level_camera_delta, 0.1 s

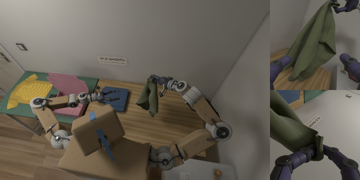R 82 726 626, -58 43 69, -57 -82 3, 1, tips 0 -3 145, 0 14 148. L -168 875 616, 99 5 14, 15 -42 -90, 89, tips 0 53 146, 0 -52 147. Base. Camera 2144, -4 80 60, 100 5 0

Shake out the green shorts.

R499498499501501501499t500529480i500454467 L501498499500500498501t500500500i500500500 B500500500
